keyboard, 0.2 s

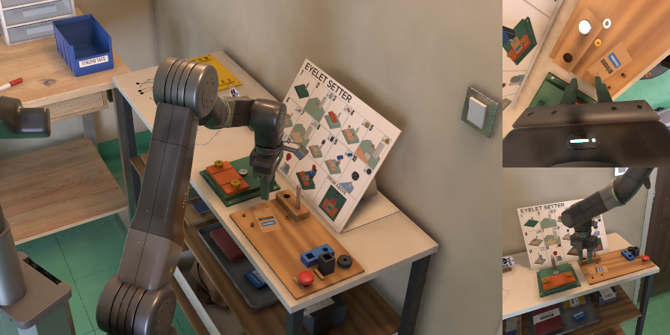R 46 1074 1359, 0 100 0, -32 0 -95, 33. Base. Camera 1136, 0 59 81, 100 0 0

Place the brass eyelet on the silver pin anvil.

> d6 f1 s7 q8
